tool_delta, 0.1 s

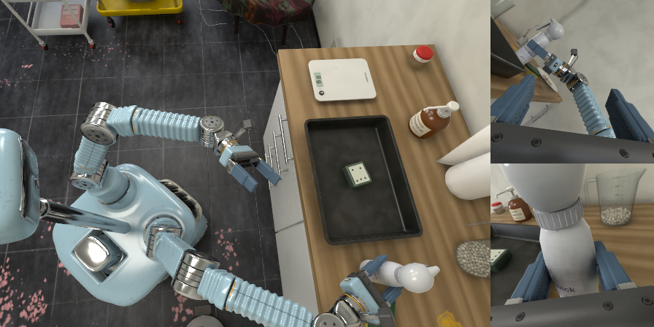R 388 654 -48, 83 20 52, 53 0 -85, 56. L 84 629 167, 64 -25 -73, -65 -67 -34, 94. Camera 1672, 5 95 32, 100 -6 0

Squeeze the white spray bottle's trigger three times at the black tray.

R547491483500504500477 L500500500
